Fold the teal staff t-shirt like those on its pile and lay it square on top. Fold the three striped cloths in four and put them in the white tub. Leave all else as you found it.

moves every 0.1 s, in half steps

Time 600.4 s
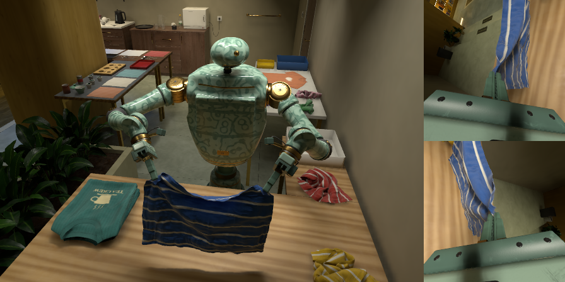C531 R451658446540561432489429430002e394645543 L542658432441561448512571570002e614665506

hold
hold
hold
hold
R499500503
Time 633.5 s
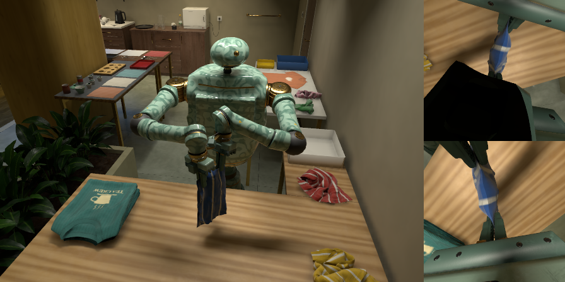C531 R491682469511599500571492430004e429638512 L508677487494598483429508570006e579647489

R495482512496528497500 L512484493497528495500
R495484512495528496500 L512486493495528496500
R497486511495528496500 L511486492494528497500e514486497
R497488511495528496500 L511486492495528496500
R498488513495528496500 L511488492495528496500
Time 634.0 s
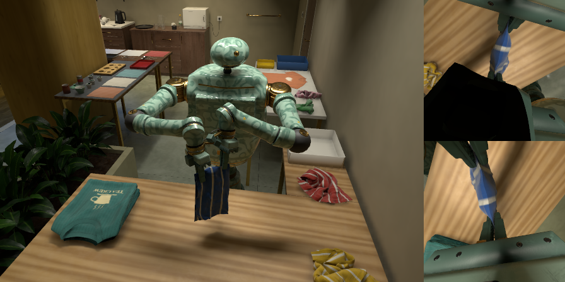C531 R490678471513599492550487414004e423635514 L511673485493598481450513586006e583644488

R498488513494528497500 L510490493494528497500e512498501
R499490514494528497500 L508490494494528497500e513492500
R499492514494528497500 L509490491494528497500
R499492514494528497500 L508492489492528498500
R498492513495528498500 L506494490493528499495
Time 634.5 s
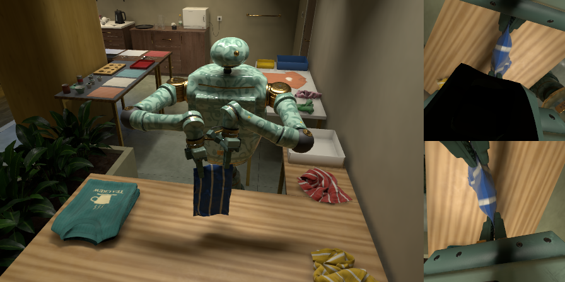C531 R489676475512598482525480405004e419633516 L514671482490597477475520595006e586644488

R500492513495528498500 L507494492493528499500
R500492513493528499500 L506494490492528498500e513502502
R500492513493528499500 L504494491492528498500
R500494513493526499500 L502494492493528499500
R501496515493526499500 L502496492493528499500
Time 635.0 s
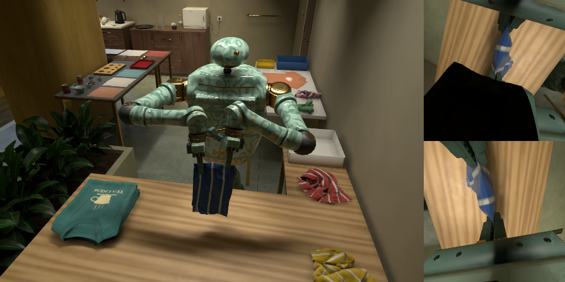C531 R489675478507596473500473404004e417628517 L515669480484595474501527596004e589647490

R503496514491528500500 L503496489491528500500
R503496514494526501500 L502498490491526500500
R500496509496516500500 L502498495496516500500
L500498500498506501500
hold
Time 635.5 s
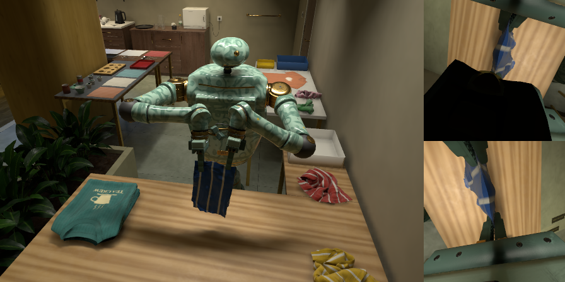C531 R489674480502595468485469406004e418624516 L515669478480594472515531594004e590652491

R501500502
hold
hold
L500500500
hold
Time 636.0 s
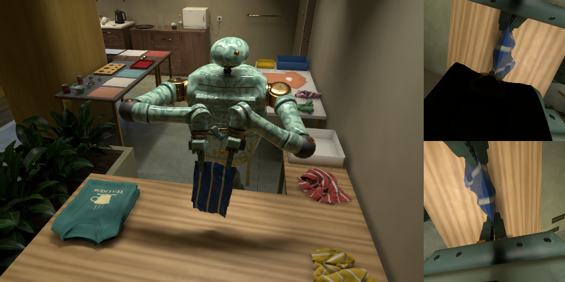C531 R489674480502595468485469406004e418624516 L515669478480594472515531594004e590652491

hold
hold
hold
hold
hold
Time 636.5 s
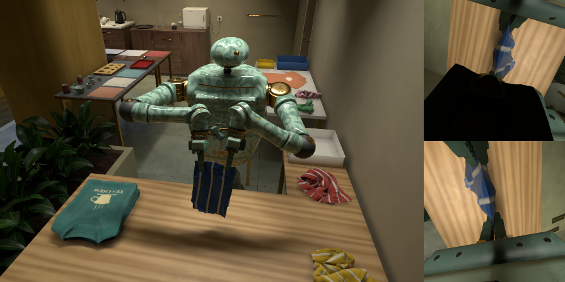C531 R489674480502595468485469406004e418624516 L515669478480594472515531594004e590652491

hold
hold
hold
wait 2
B498501506
B495502516
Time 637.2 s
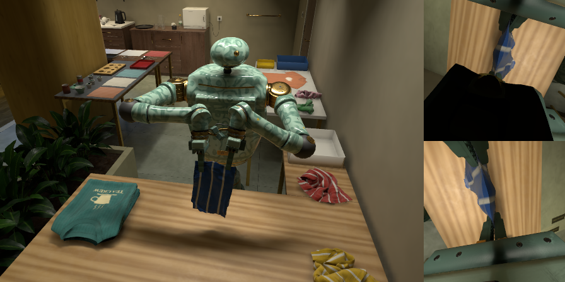C531 R490674480503595469486469406004e419624516 L515669478480594472515531594004e590652492

B491502528
B487503539
B483504549
R501498502 B480505558
B478506566
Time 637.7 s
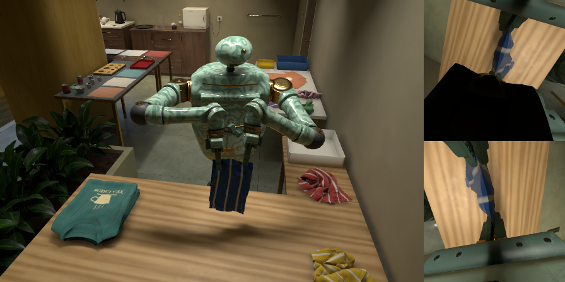C531 R510674484508595469500469405004e434624508 L535669486484594469500531595004e607652511

B476506571
B475506574
B474506577
B474506578
B473506579
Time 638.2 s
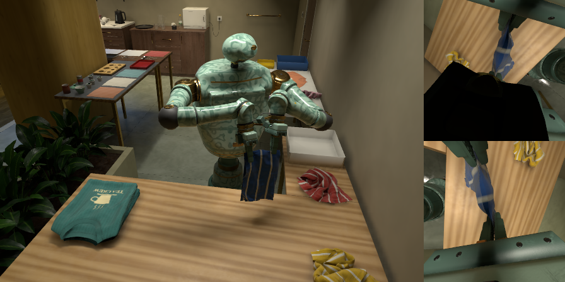C531 R543674499516595473527469409004e463624501 L567669507493594466473531591004e629653552

B475506574
B477505569
B479505563
B481505554
B485504544
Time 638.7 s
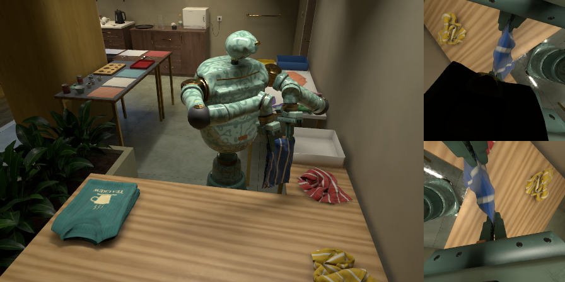C531 R567674519522595477549469418004e490624501 L589669534502594466451531582004e637653592

B489503535
B492502525
B496501512
B498501506
B498504511
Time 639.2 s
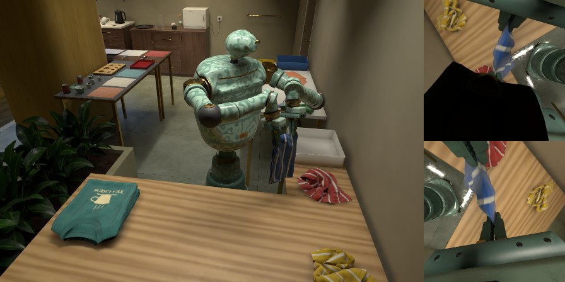C531 R574674527524595479555469423004e498624503 L594669543505594466445531578004e638652605

B497507523
B495511535
L503498505 B493514546
B492516554
B490518562
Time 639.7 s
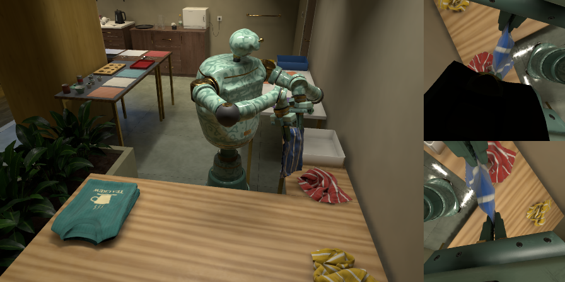C531 R590674541527595483566469431004e518624507 L608669560510594467435531569004e642652628

B489521570
B488523574
B488523576
B487523579
B487523579
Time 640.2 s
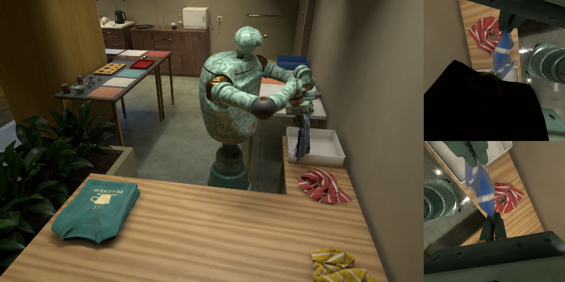C531 R616674576530595491582469452004e556624523 L627669599518594471418531548004e641652674

B488522574
B488521571
B489520566
B491518559
B493515550
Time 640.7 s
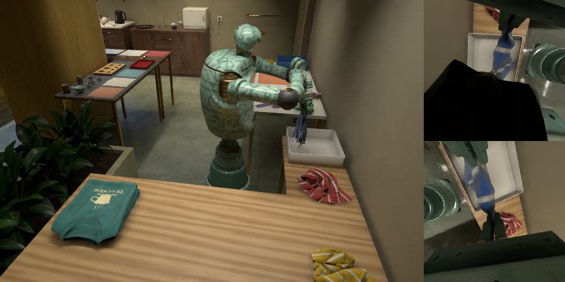C531 R629674613532595499592469475004e585624546 L634669638525594476409531526004e629652714

B494512539
B496509529
B498505517
hold
hold
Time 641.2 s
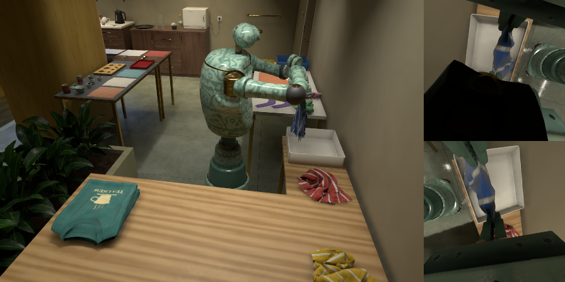C531 R631674627532595502594469483004e594624557 L635669653527594479406531517004e622652728

hold
hold
hold
hold
hold
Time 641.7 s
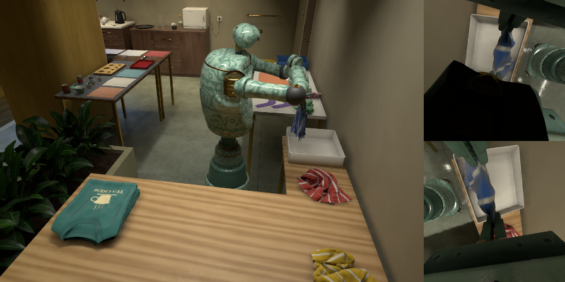C531 R631674627532595502594469483004e594624556 L635669652527594479407531517004e622652727

hold
hold
hold
hold
hold
hold
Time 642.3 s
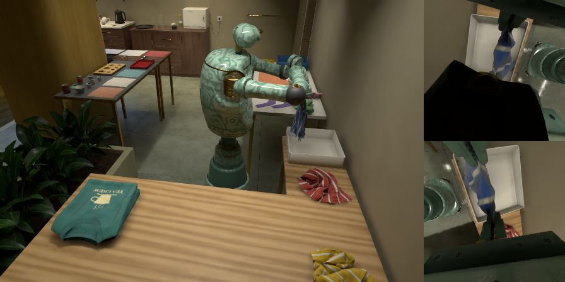C531 R631674627532595502594469483004e594624556 L635669652527594479407531517004e622652727

hold
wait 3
R528498497498500496500 L526500498499498498500
R558498494497500495500 L554500494500498496500e500504496
R569500493499498494500 L567500494499498494500e500506491
R567500494499498494500 L567500494498498492500
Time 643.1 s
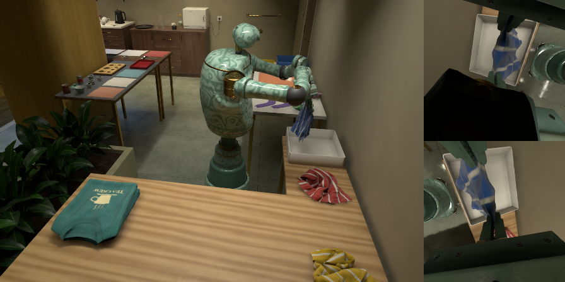C531 R641674626534594501593466484004e595626558 L644669651529593479407533516004e622653726

R562500494499500494500 L562502494498498492500
R562500494500500491500 L560502493498498492500
R562504492500498491500 L560502493498498492500
R560504493498498492500 L562504492498498492500
R559506491498500492500 L562506492500500491500
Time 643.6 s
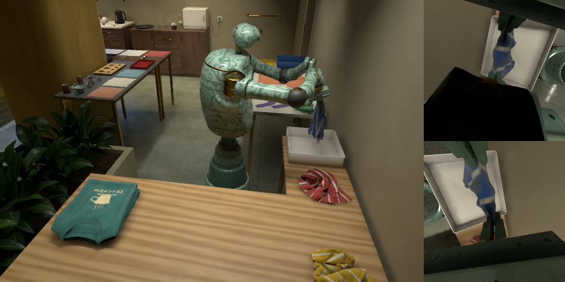C531 R658675624540592500591461486004e598630563 L661670649535591478409539515004e621658720

R560508493500500491500 L560508493500500491500e492518472
R562516492500500491500 L560516493497500490500
R559524491500500491500 L561524490497498490500
R556530490 L557530492498498492500
R553534492499500494500 L551536493499500494500
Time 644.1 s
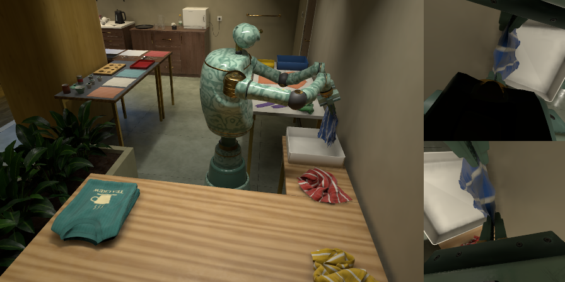C531 R674681621545589500588456486004e600636569 L677676647541588477412545514004e620661714

R543540495499500494500 L542540493499500494500
R532544496 L534544496
R525550496 L525552496
R519554497 L519554497
R511538499 L511536499
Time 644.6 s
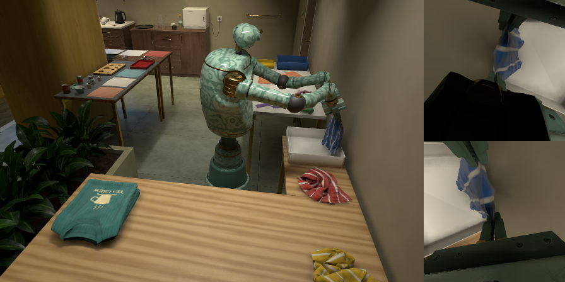C531 R683694620547588499587454486004e601643575 L686689646543587477413547514004e618664711

L503512501
hold
hold
hold
hold
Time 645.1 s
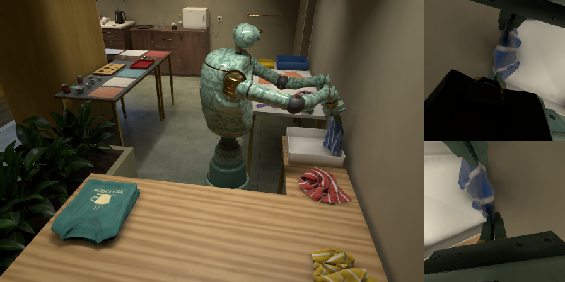C531 R684695620547588499587453486004e601644576 L686691646543587477413547514004e618665711

hold
hold
hold
hold
hold
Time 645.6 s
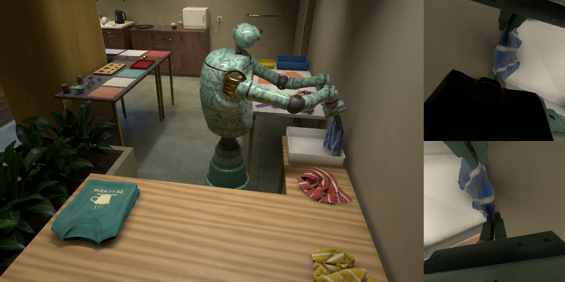C531 R684695620547588499587453486004e601644576 L686691646543587477413547514004e618665711

hold
hold
hold
hold
hold
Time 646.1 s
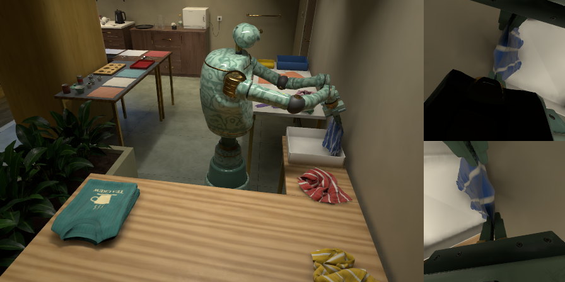C531 R684695620547588499587453486004e601644576 L686691646543587477413547514004e618665711

hold
hold
hold
hold
hold
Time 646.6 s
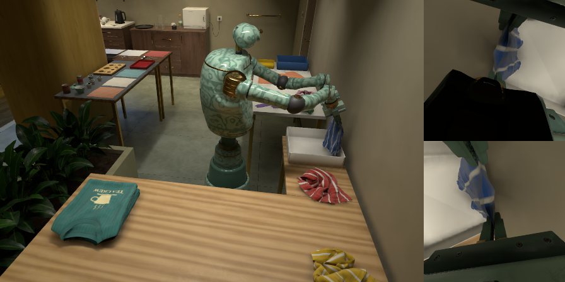C531 R684695620547588499587453486004e601644576 L686691646543587477413547514004e618665711

hold
hold
hold
hold
R496502502 L496502500
R484516504 L485516501
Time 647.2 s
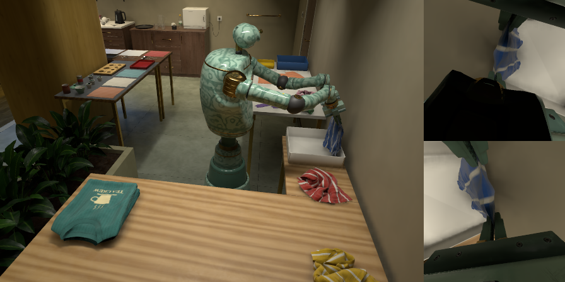C531 R684696620547588499587453486004e601644576 L686691646543587477413547514004e618665712

R471532504 L471532504
R462536505 L461536507
R458532507 L456532507501500502500
R456528507501500502500 L454528507
R454528507502500504500 L455528508499500503500
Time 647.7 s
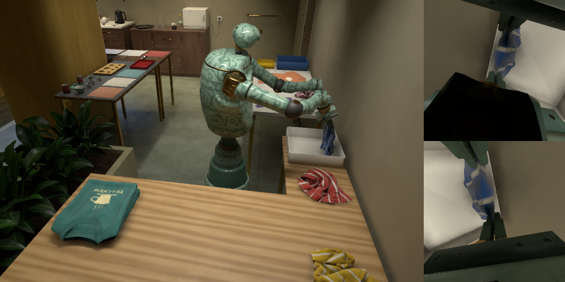C531 R674704621547588499587453486004e598649570 L676699647543587477413547514004e613673717

R455532506500500504500 L456532507500500504500
R461532507 L460534506
R463536506502500504500 L463538506502500504500
R464538505502500504500 L463538506
R464540505500500504500 L463540506500500504500
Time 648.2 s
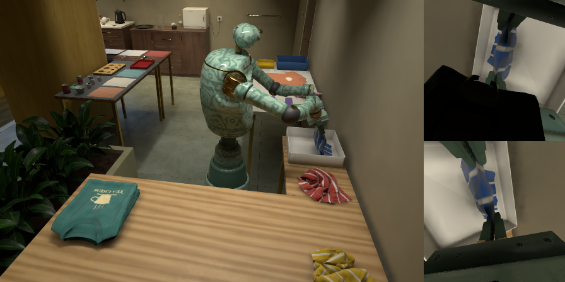C531 R663714623544590500589456485004e595655567 L665709649540589478411544515004e608679722

R467540506500500504500 L464542505500500504500
R467540506500500504500 L464542505500500504500
R466540504500500504500 L464540505500500504500
R468538504500500504500 L464540505500500504500
R469538505501500506500 L466542504501500506500
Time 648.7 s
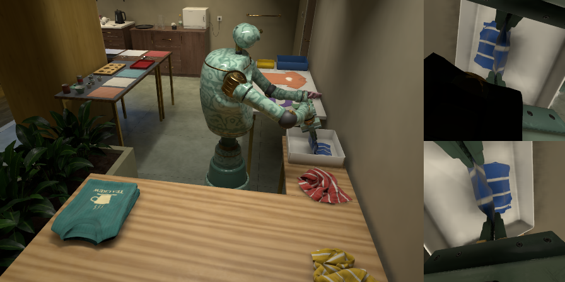C531 R654725624540591500590460485004e592660566 L656720650536590478410540515004e602685725

R470540507501500506500 L467542506501500506500
R470540507501500506500 L467542506501498506500
R469538505501498506500 L464542505501498506500
R468536504501498506500 L464540505501500506500
R471536504501500506500e494512501 L466540504501500506500
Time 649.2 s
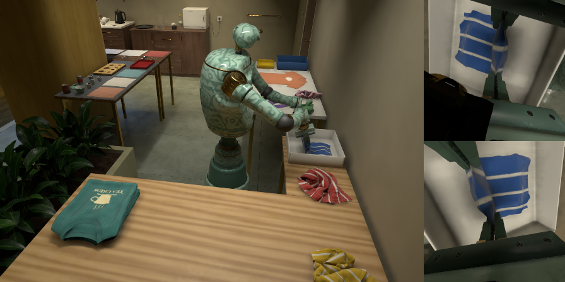C531 R646735626535594501593466485004e589666567 L647732652531593479407535515004e596689728

R471536504501500506500 L466540504501500506500
R471532504502500508500 L464542505502500508500
R469530505502500508500 L465540507502500508500
R467530506502500508500 L463540506500500509500
R469526505501500506500 L467536506500500509500
